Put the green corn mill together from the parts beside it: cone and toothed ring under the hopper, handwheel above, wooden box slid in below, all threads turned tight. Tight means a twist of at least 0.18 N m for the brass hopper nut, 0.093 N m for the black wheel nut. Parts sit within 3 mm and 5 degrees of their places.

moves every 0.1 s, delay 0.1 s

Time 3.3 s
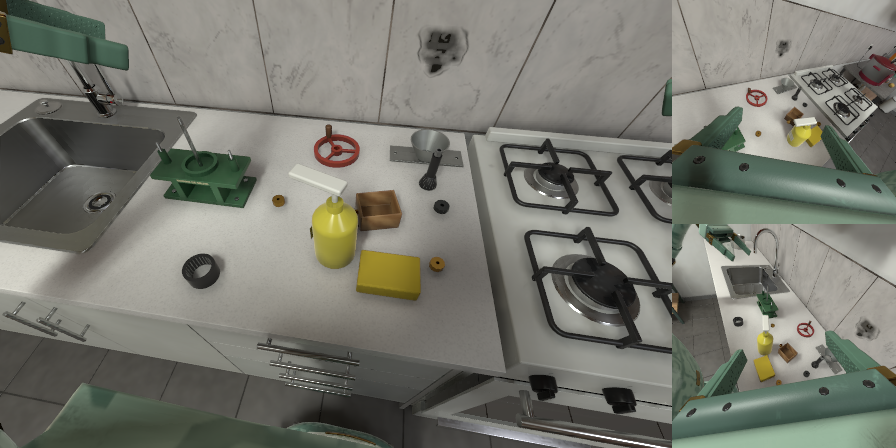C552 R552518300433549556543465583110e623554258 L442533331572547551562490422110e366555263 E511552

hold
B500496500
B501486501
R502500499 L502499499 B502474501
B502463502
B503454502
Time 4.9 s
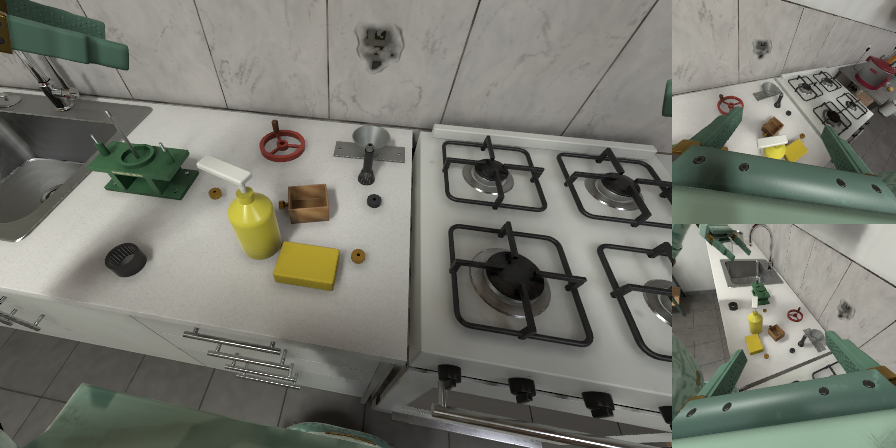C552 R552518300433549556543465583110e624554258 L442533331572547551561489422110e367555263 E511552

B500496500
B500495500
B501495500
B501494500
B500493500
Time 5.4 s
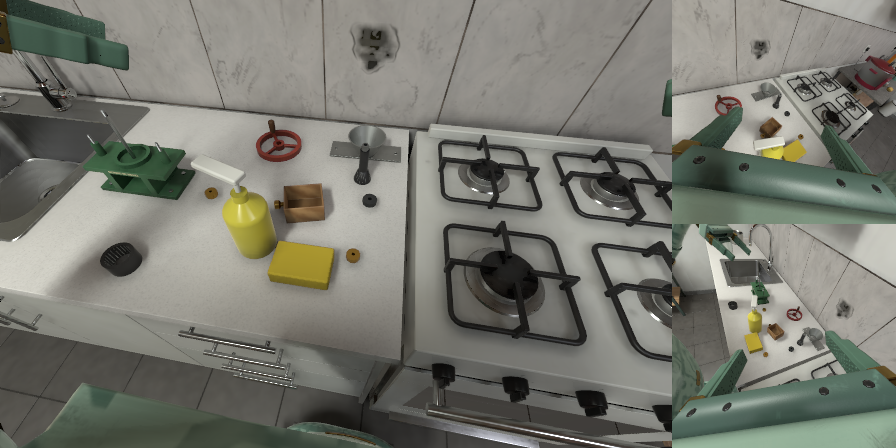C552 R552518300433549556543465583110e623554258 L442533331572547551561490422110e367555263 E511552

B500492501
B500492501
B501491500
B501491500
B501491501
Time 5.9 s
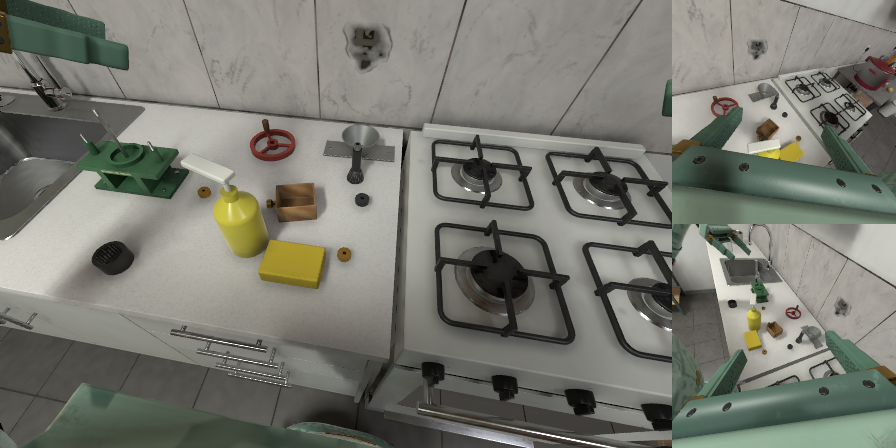C552 R552518300433549556543465583110e622554258 L442533331572547551561490422110e366555263 E511552

B500490501
B500490500
B501490500
B501489500
B501489501
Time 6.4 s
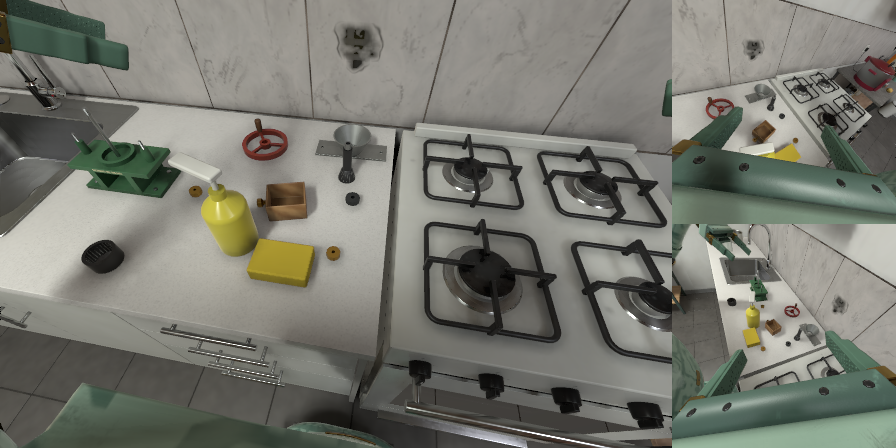C552 R552518300433549556543465583110e622554258 L442533331572547551561490422110e366555263 E511552

B501490501
B500490500
B500490500
B501490501
B501490501
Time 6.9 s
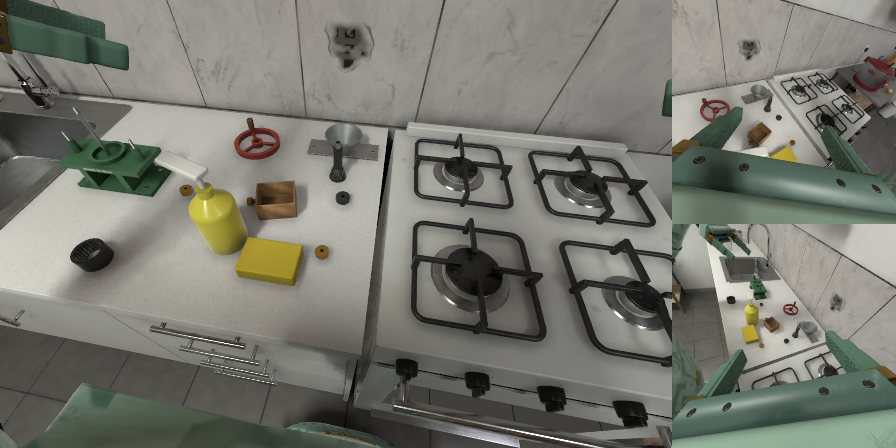C552 R552518300433549556543465583110e622554258 L442533331572547551561490422110e366555263 E511552

B500491500
B500492500
B501492500
B501492501
B500493501
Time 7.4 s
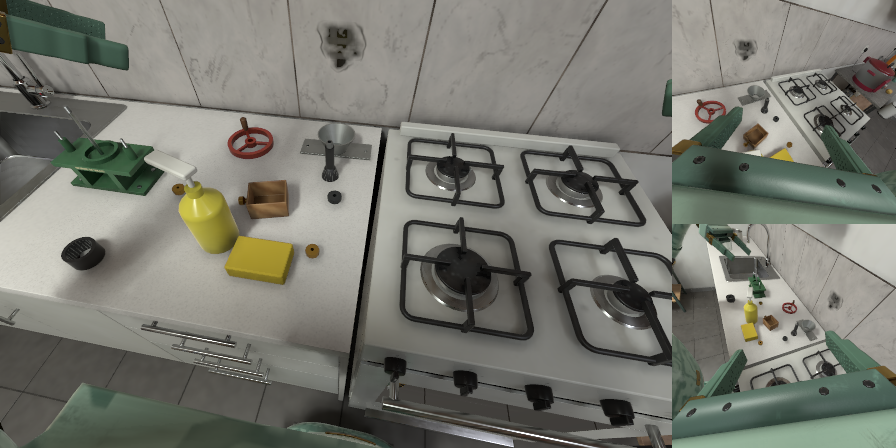C552 R552518300433549556543465583110e623554258 L442533331572547551561490422110e366555263 E511552

B500494500
B500495500
B500496500
B500497500
hold
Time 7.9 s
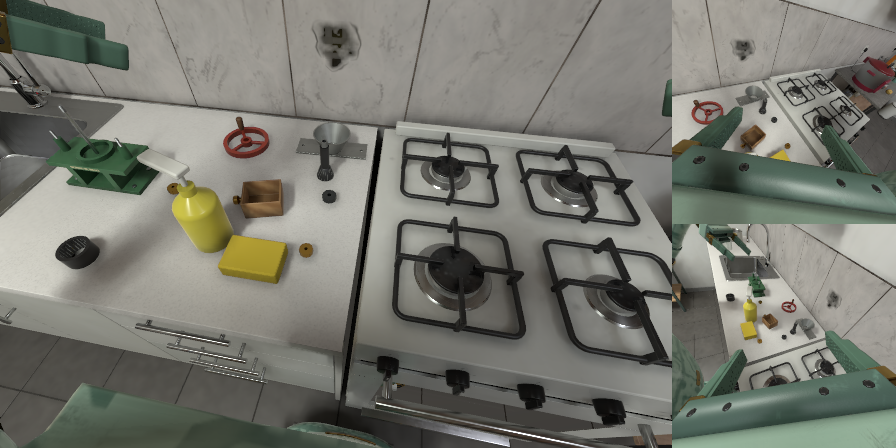C552 R552518300433549556543465583110e623554258 L442533331572547551561490422110e366555263 E511552

B501499500
hold
hold
hold
hold
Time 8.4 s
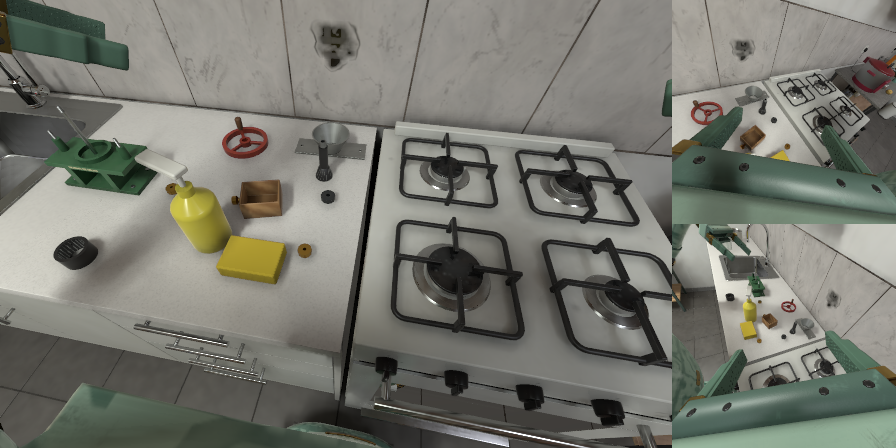C552 R552518300433549556543465583110e623554258 L442533331572547551561490422110e366555263 E511552

hold
hold
hold
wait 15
B498494498
B494484494
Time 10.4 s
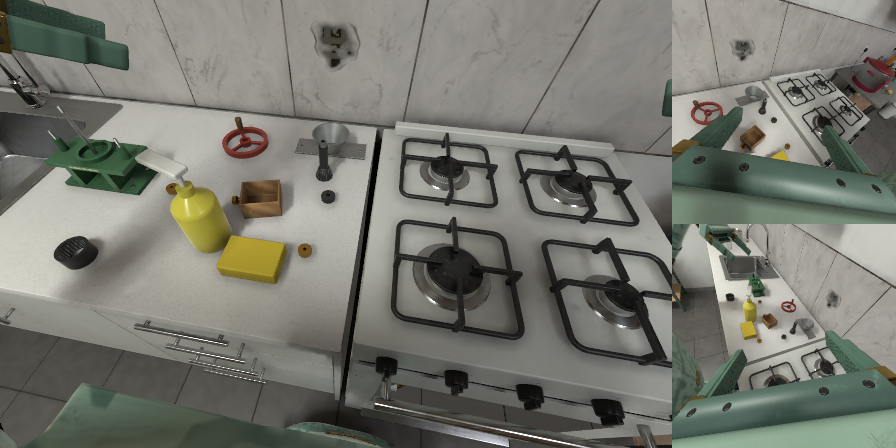C552 R552518300433549556543465583110e623554258 L442533331572547550561489422110e367555263 E511552

B491473491
B488466488
B486463487
B487463488
B489468489
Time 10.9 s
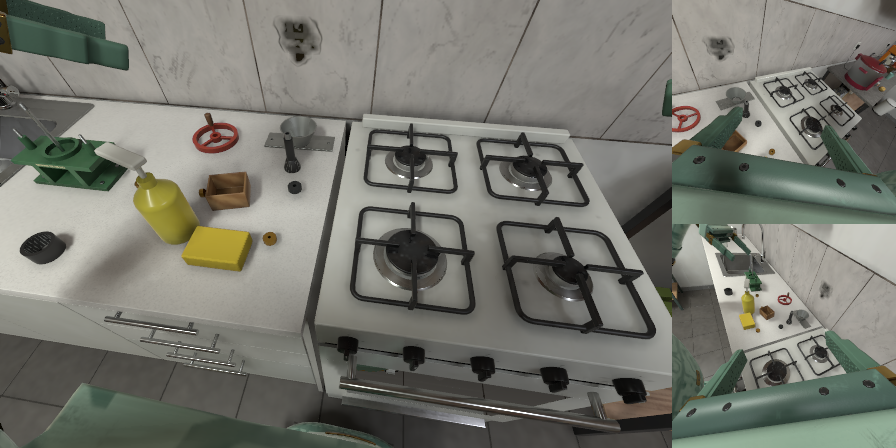C552 R552518300433549556543465583110e623554258 L442533331572547551561490422110e366555263 E511552

B491476492
B495486495
hold
hold
hold
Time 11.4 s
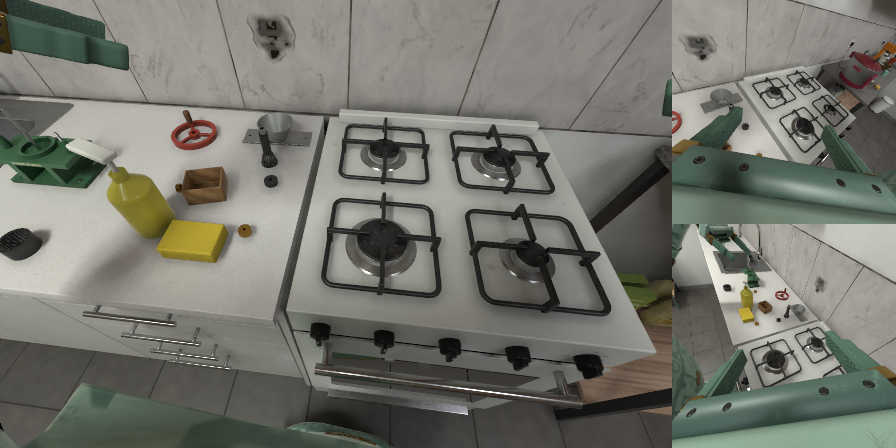C552 R552518300433549556543465583110e623554258 L442533331572547551562490422110e366555263 E511552

hold
hold
E507495
E529478
E561454
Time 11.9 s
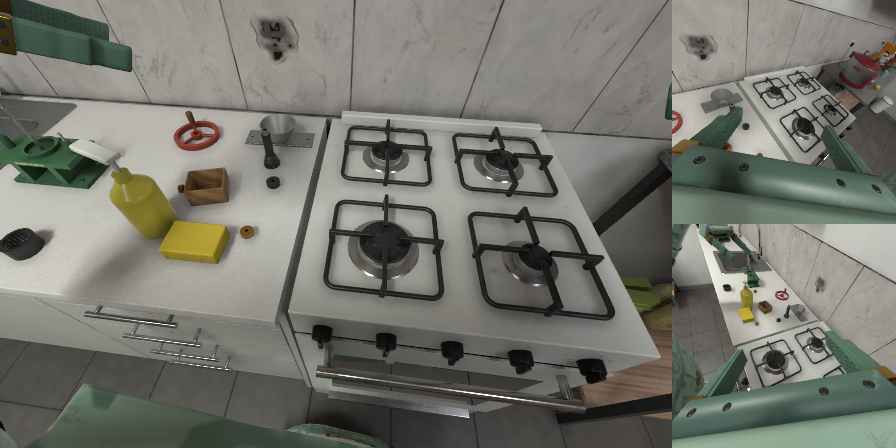C551 R555519298435549558546465582110e624555253 L446534332574547548559490420110e368556267 E513551

E590433
E603423
E597427
E572446
hold
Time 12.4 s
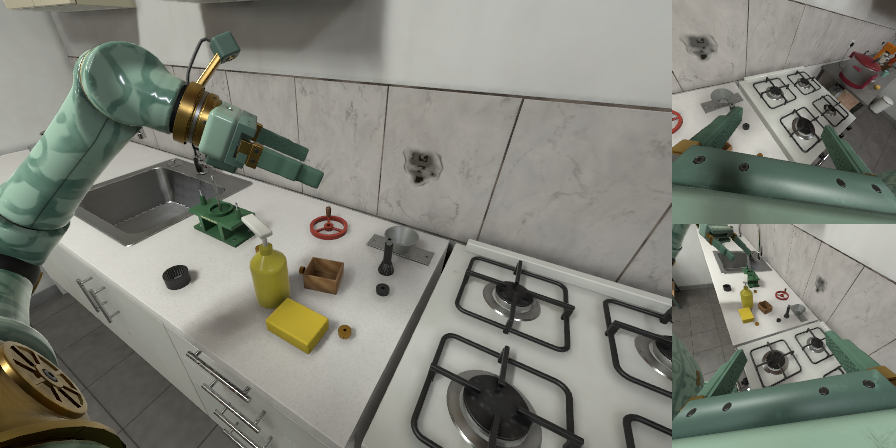C530 R581527261469549582579465551110e621563189 L500542342588547508515490402110e401564320 E541530

hold
hold
hold
hold
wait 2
L503504503500499500460
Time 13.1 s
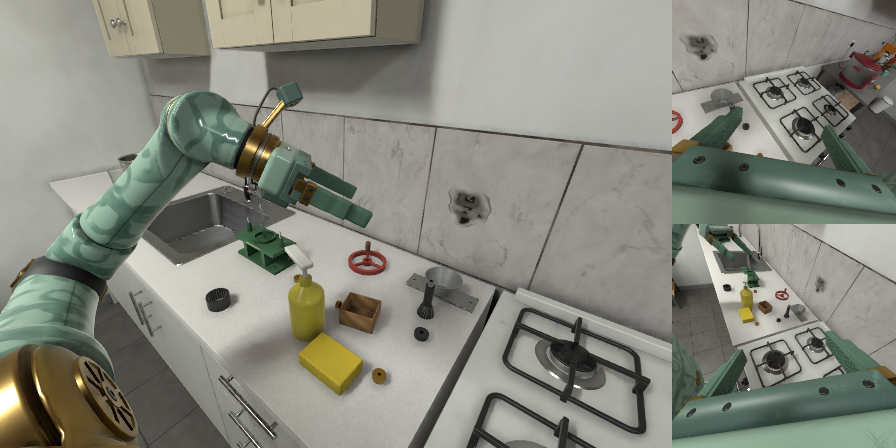C527 R583528256474549583582465546110e618564181 L507543341588547503509490401110e407565326 E544527

L508511508500497501460
L514519514501495501460
L519526519501493502483
L522531523501491502500
L523532525501490502500e507494507
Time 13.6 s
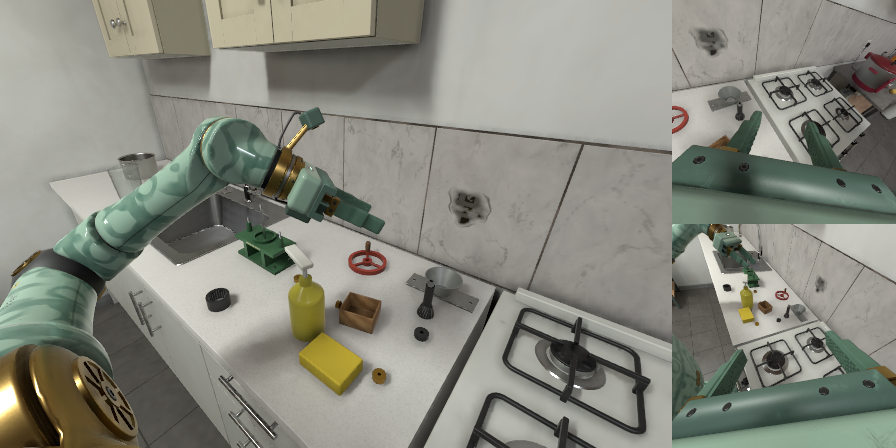C527 R583528256474549583582465546110e618564181 L514553348586549510517491402060e407564326 E544527

L523533525501490502500e515505510
L524534526502490502500e522517511
L524533526502490502500e527524510
L524533525501490502500e530526509
L523533524501490502500e530527506
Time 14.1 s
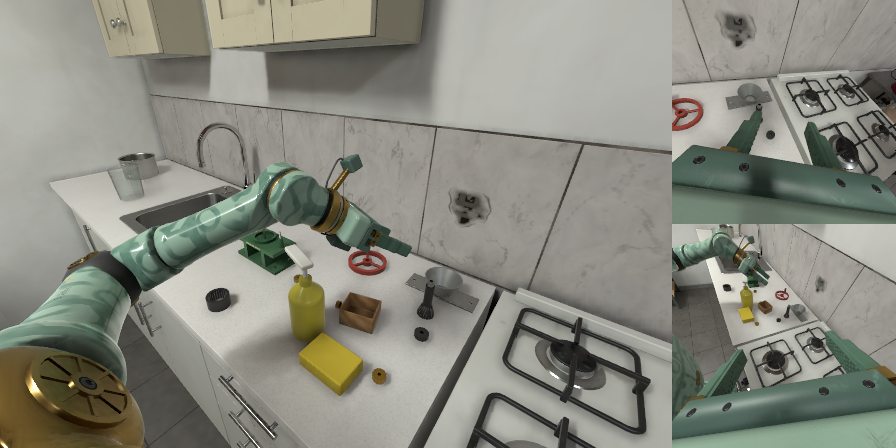C527 R583528256474549583582465546110e618564181 L529574363580553528536494407060e419571332 E544527

L523533524501489503500e531525505
L524533524502490503500
L524534524502490502500
L522533523501491502500
L520530521501492502500
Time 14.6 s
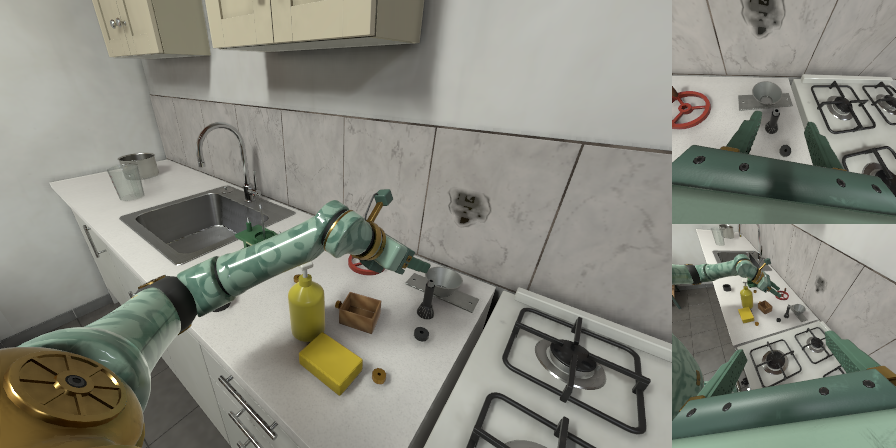C527 R583528256474549583582465546110e618564181 L541591375572555542551498414060e433581334 E544527

L514522515501494501500
L509514510501496500500
L504506505501497500500
hold
L500500499
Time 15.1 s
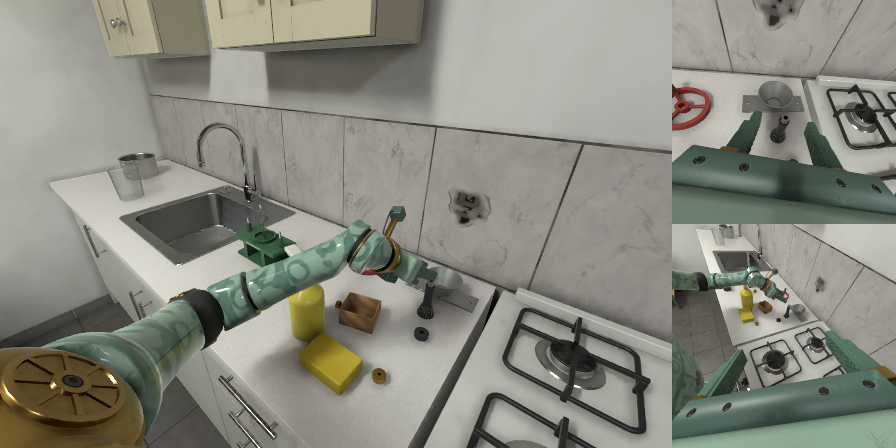C527 R583528256474549583582465546110e618564181 L546600381568556548558500418060e443587333 E544527

hold
L500500500
L502504500
L504510500
L507519501
L510525503
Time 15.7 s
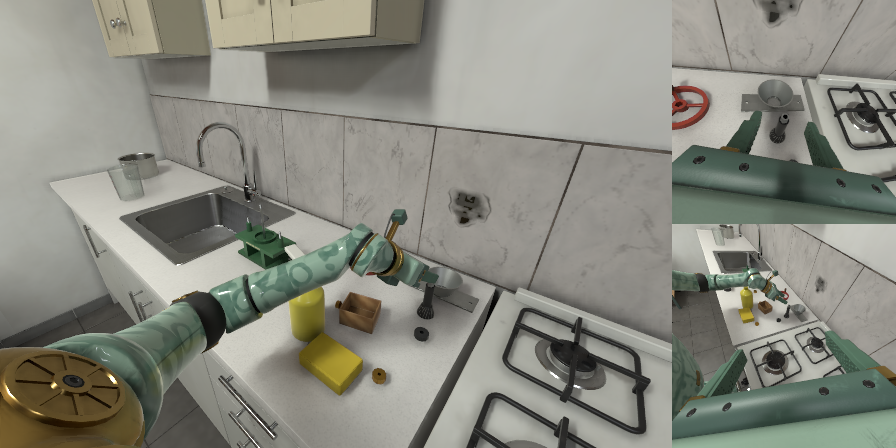C527 R583528256474549583582465546110e618564181 L548603381568556548558500418060e445590332 E544527

L511527504499500500500
L511525505
L512521507
L512519508
L512517508
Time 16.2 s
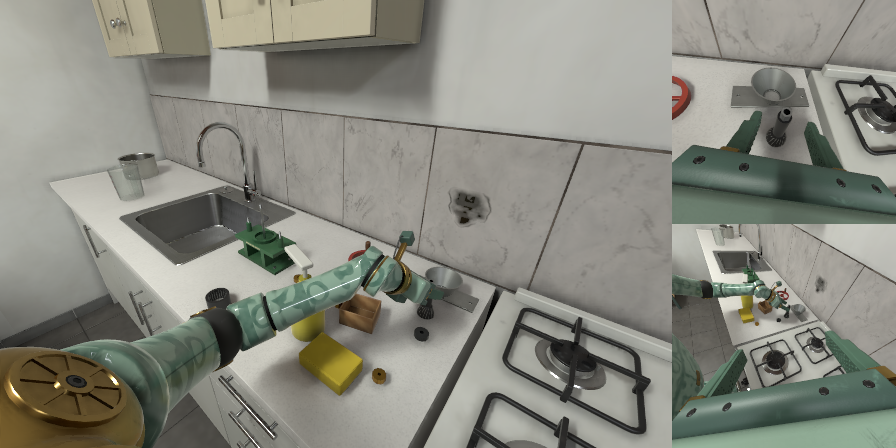C527 R583528256474549583582465546110e618564181 L555617385568556548558500418060e453595329 E544527

L510516507
L507512505
L505507503
L502502502
hold
